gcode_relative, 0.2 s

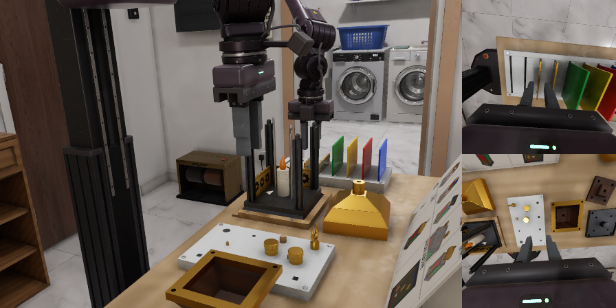R 492 -265 207, 0 0 -100, 0 -100 0, 28. L 429 233 61, 0 0 -100, 100 0 0, 21. Base. Camera 758 -798 376, -47 83 -29, 88 47 -6

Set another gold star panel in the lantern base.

T2 G91 G1 X0.1 Y0.7 Z-15.7
